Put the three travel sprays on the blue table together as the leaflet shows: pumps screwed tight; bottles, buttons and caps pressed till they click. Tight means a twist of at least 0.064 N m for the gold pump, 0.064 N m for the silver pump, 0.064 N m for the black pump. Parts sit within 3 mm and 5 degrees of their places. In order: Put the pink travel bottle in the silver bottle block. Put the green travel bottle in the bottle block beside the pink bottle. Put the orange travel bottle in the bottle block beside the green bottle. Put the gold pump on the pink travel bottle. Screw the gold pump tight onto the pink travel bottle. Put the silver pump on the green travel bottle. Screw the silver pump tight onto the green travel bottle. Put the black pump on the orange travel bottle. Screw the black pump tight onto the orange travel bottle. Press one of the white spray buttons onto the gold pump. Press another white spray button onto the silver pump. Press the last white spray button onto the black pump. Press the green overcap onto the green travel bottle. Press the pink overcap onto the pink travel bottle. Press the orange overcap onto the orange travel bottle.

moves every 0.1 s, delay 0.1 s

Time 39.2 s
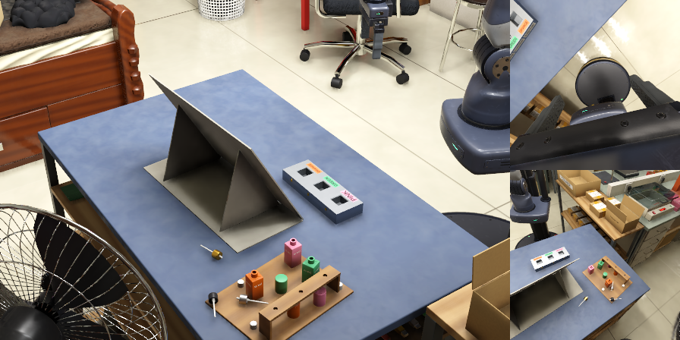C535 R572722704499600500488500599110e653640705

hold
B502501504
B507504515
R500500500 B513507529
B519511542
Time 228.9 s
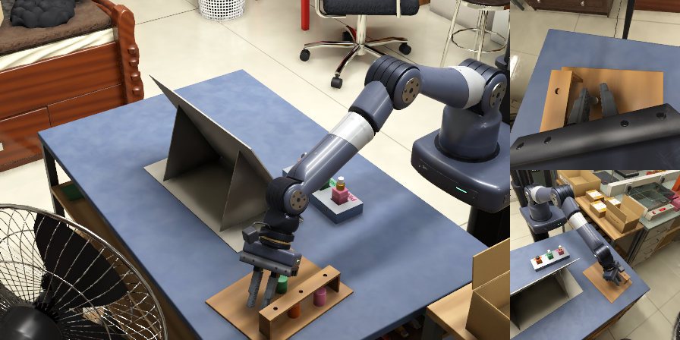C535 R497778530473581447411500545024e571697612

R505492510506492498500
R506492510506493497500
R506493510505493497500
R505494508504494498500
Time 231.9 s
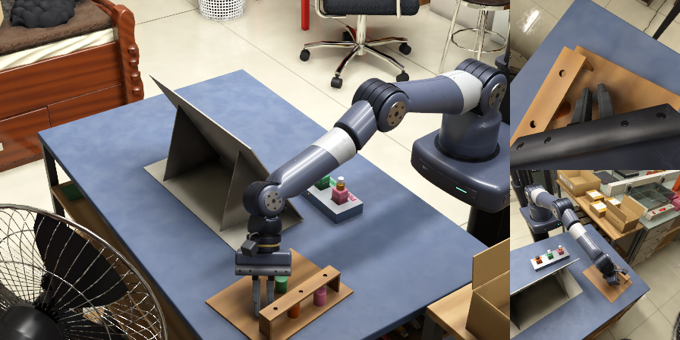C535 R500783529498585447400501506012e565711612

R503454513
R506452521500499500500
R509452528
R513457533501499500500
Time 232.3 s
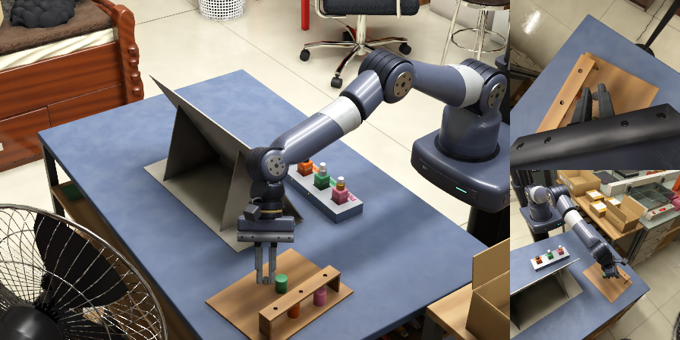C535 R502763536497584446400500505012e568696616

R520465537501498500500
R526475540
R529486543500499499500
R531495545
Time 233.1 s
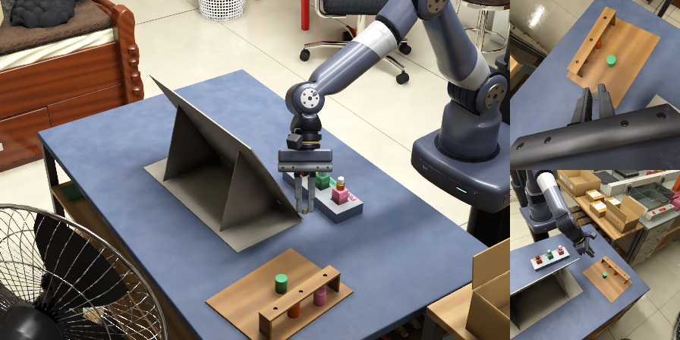C535 R524750573499584446400500502012e586659639

R516500552500498499500
R512500553500498500500
R508500555
R504499555501499500500
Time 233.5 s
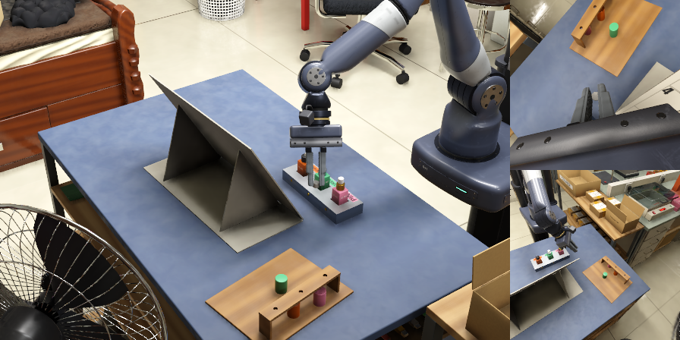C535 R531750596500584446400500500012e593651651

R499500555
R495500555500498499500
R493501555
R492503555501499500500
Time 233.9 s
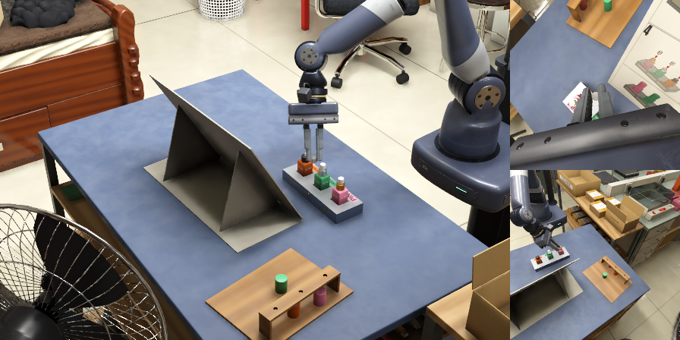C535 R531750620502584446400501498012e595649661

R493509553501499500500
R494515550
R497521539500499500500
R500523525
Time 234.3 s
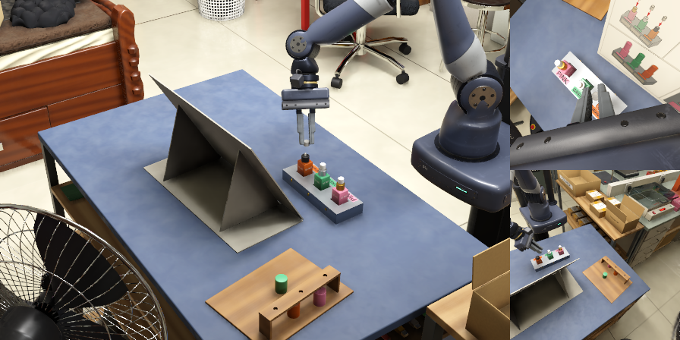C535 R528754642503584446400501496012e592650669

R501515512
hold
hold
hold
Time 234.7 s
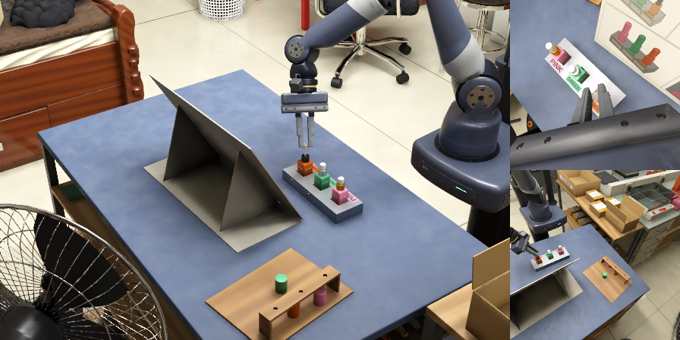C535 R528760646503585447400501496012e588652672

hold
hold
R500500500
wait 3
R501505499500500501500
R501510499
R501507500501500501500
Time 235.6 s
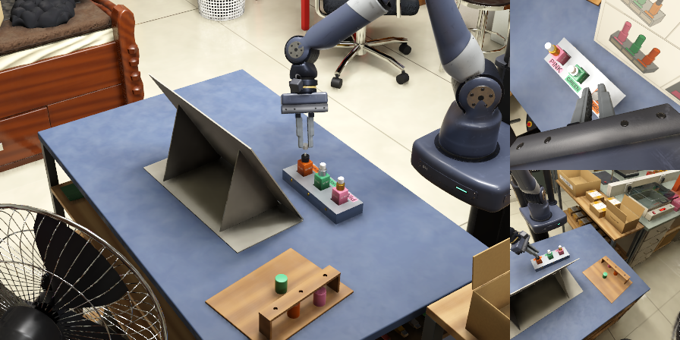C535 R528761646502585447400500496012e587653672

hold
hold
hold
R500503500
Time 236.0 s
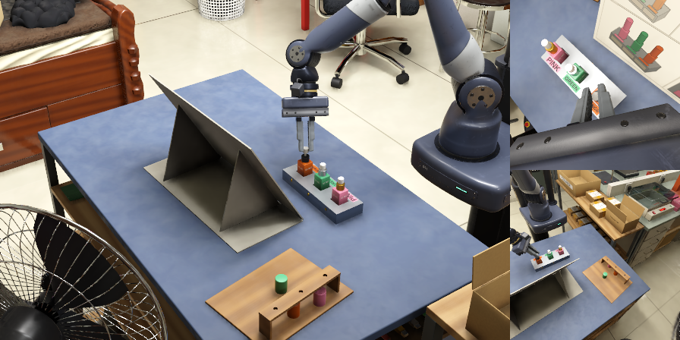C535 R529763646502585447400499496012e587653672

R500506500
R500506500
R500505500
R500505499
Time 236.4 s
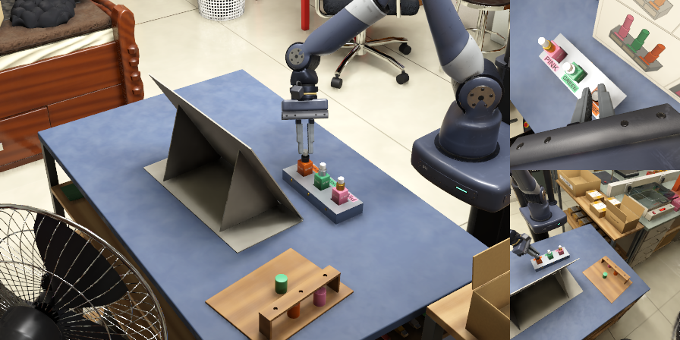C535 R528764646502585447400499496012e585654672

R500506499
hold
hold
R500502500
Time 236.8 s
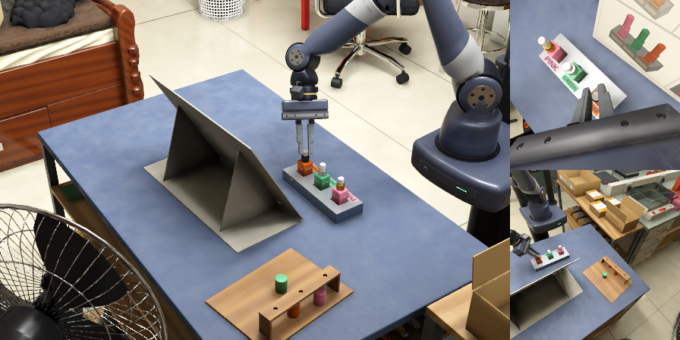C535 R528765646502585447400499496012e585654672

R500498501
hold
hold
R500499500500500500516
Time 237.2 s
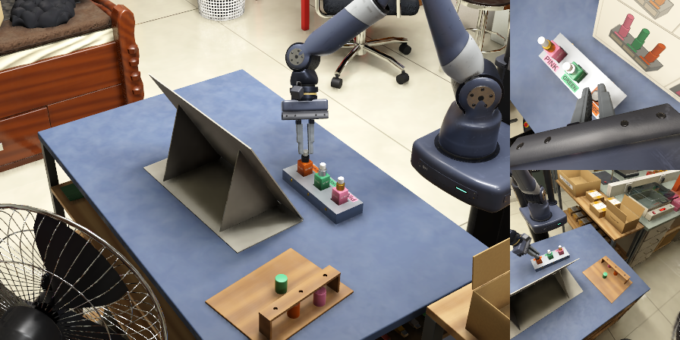C535 R528765646502585447400499496012e585654672

hold
R500500500
hold
R501500500
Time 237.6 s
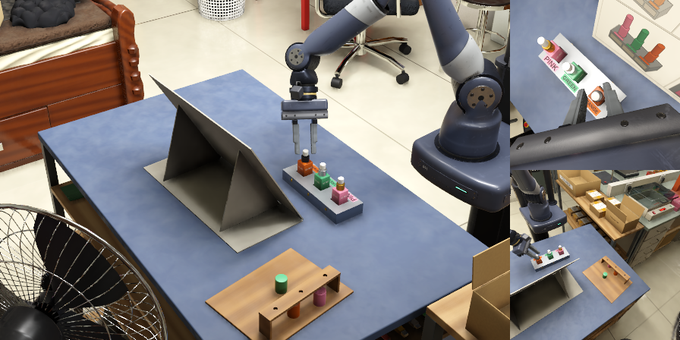C535 R528765646502585447400499496028e585654672

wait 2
R500485499501500500514
R501472495502501500500
R505475478504501500500
R510486460506502499500
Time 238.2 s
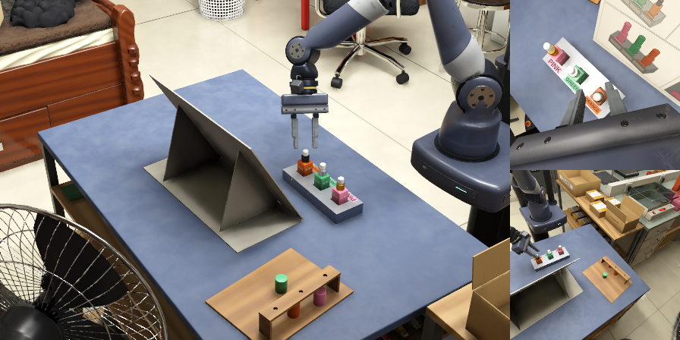C535 R528758645501586449400499496039e589651671

R512494450508502499500
R512498449508502499500
R510499450507502499500
R507500450507502499500
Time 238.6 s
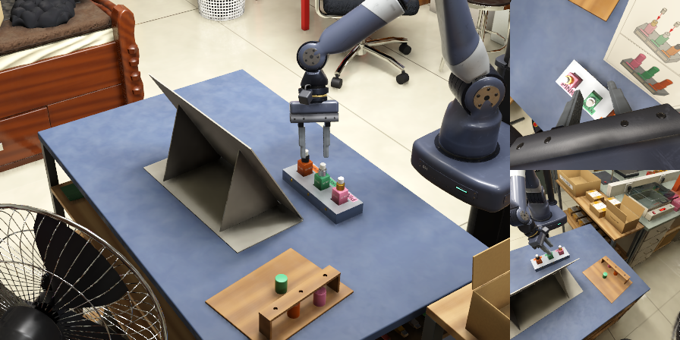C535 R533755625501591459400501499042e596648661

R504501449507502499500
R500501449507503500500
R496500449506503500500
R491500450506502500500
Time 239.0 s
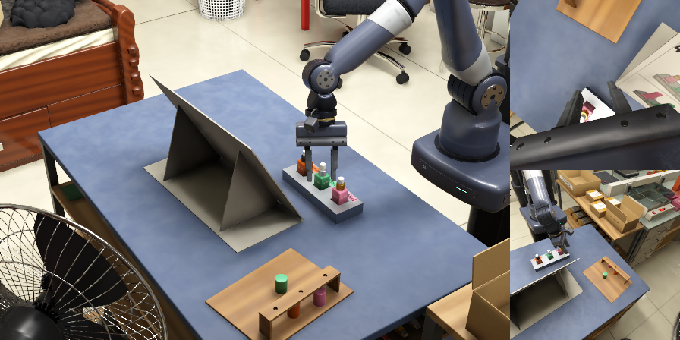C535 R534755602501595469400502503042e595650650

R486500452507502500500
R482500452507502500500
R477501454507503500500
R473502457507503500500
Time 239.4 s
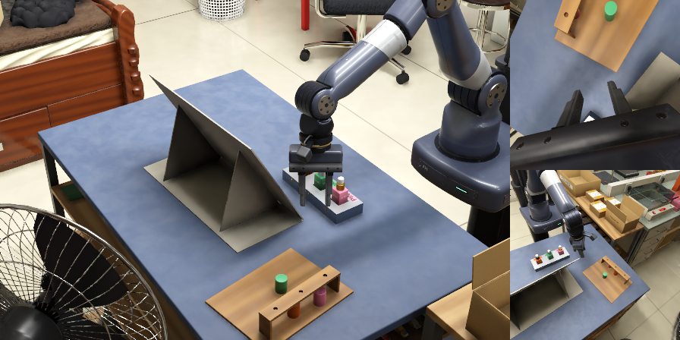C535 R528755580501598480400502507042e588659636

R471505458506502500500
R472510460506502500500
R476520463507502501500
R481529467506502501500
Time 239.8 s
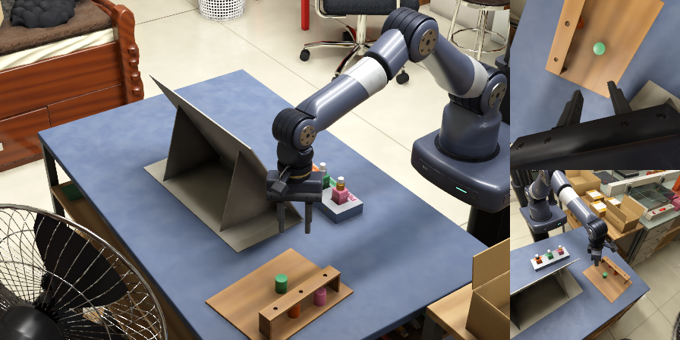C535 R516758562501600491401502511042e577678620

R489531475505502501500
R494527483504502501500
R498515492
hold
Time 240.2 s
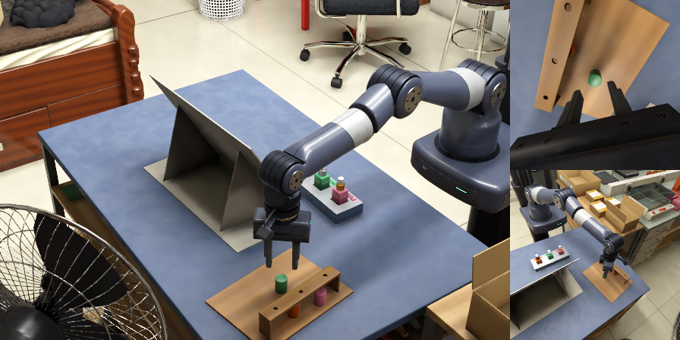C535 R510771550500600500401500514042e571703608

R500498501
hold
R500501500
R500511500500500500500
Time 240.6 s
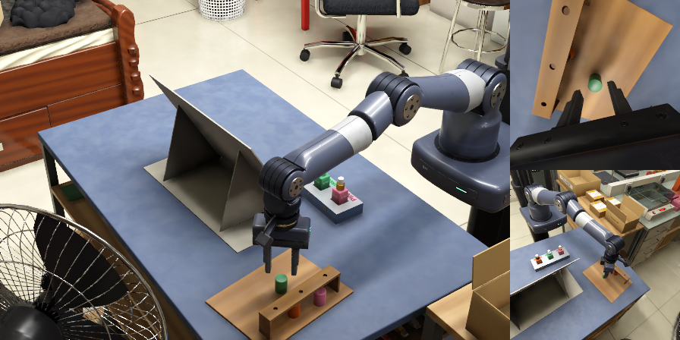C535 R510772549500600500401500515042e571705607

R500521501
R501523501
R501518501
R501510501
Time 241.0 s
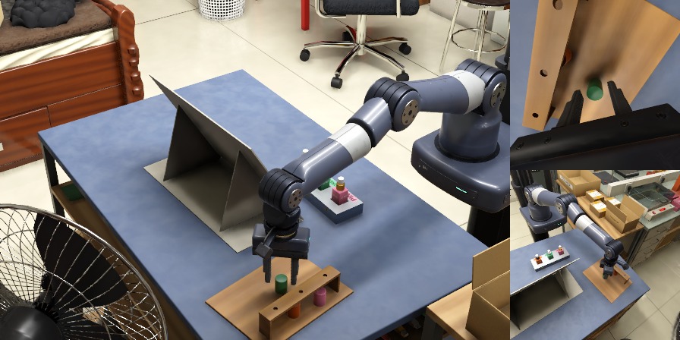C535 R510779549500600500401500515042e570708607

R500503501
hold
R500499501500500500460
R501499501500500500460
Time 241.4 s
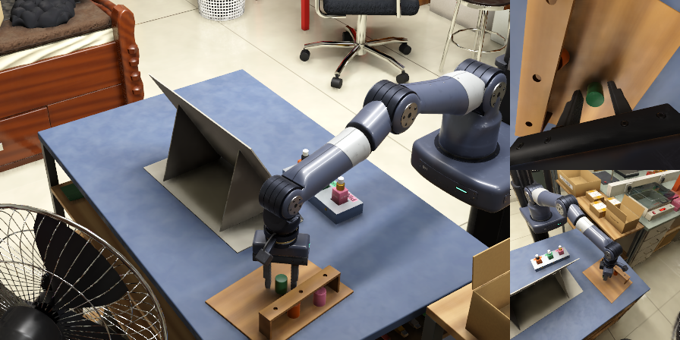C535 R510782549500600500401500515042e570709607

R501499501500500500460
hold
hold
hold
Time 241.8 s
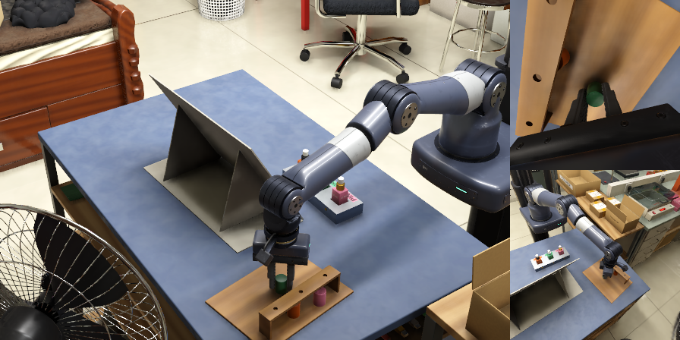C535 R510782549500600500401500515025e570709607

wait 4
R501498502
hold
hold
hold
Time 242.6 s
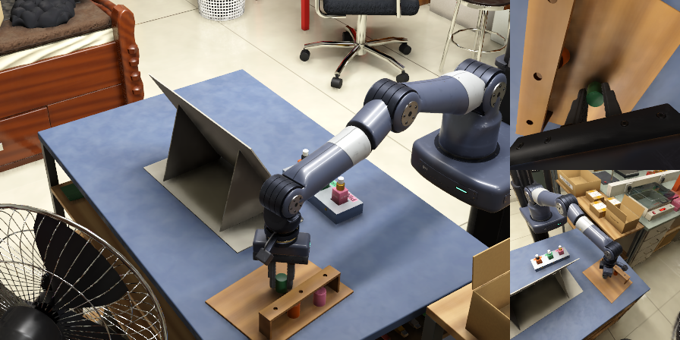C535 R510782549500600500401500515025e570708607

R502485505
R506471510
R513473520
R519485531500501500500
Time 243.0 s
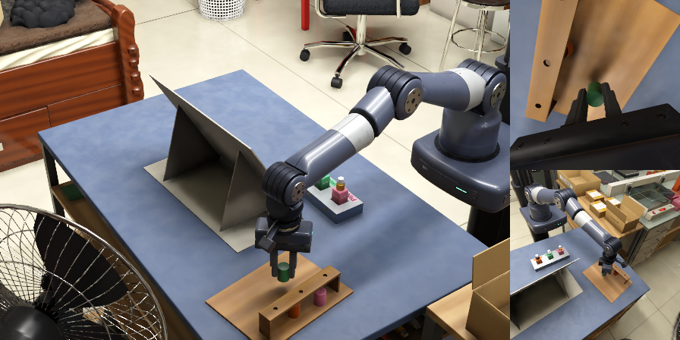C535 R512775552500600500401500515025e571701608

R523489539
R525489543500501500500
R526488546
R524488548501501499500
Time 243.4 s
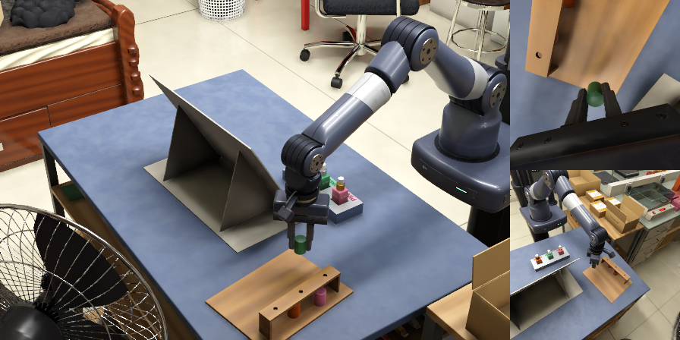C535 R522770569499600499401499516025e578678618

R521489549501502499500
R519489550
R517488552501501500500
R515488552501501500500
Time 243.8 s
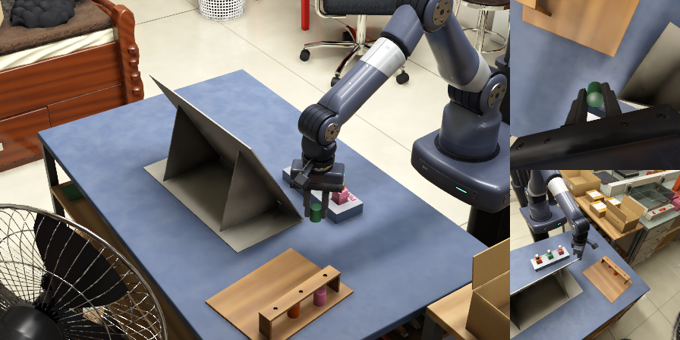C535 R531765590500600500402500518025e586662631

R513488552
R510488552500501500500
R507489553500502500500
R505489553
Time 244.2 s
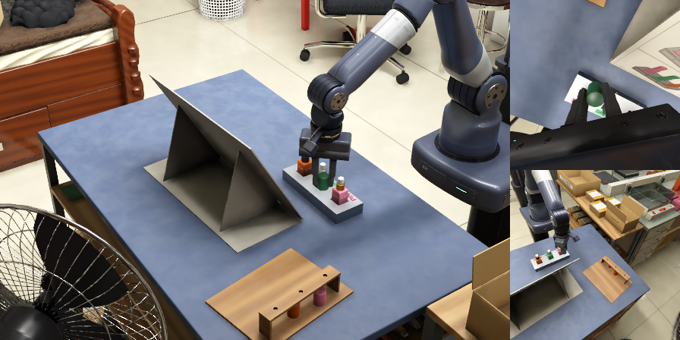C535 R536760613499600500402499520025e594652645

R504490548501501500500
R502492540
R501495526
R500497512
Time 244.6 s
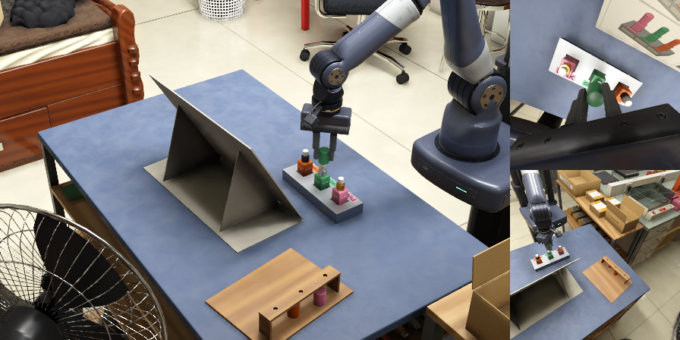C535 R538757632499600500402499521025e600647655

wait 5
R500500500
hold
R500500500
hold
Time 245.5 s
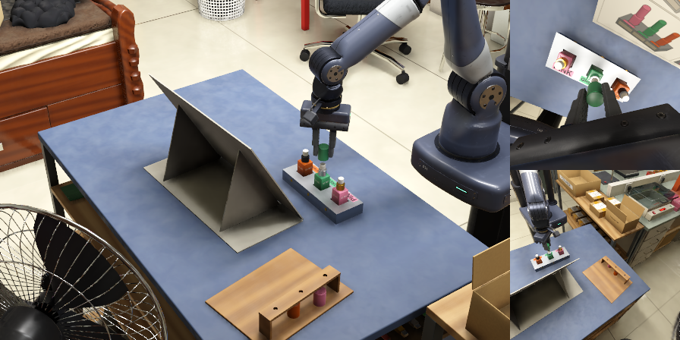C535 R538757634499600501402499521025e601647656

hold
R500506500
R500513499499500499500
R500516499
R500514500
